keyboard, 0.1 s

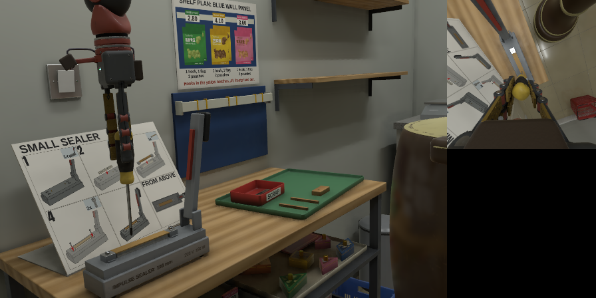R -194 123 773, 1 100 0, 42 -1 -91, 32. Camera 380, -1 17 99, 100 5 0

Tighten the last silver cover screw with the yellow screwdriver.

> d12 r1 w12 q4 x9
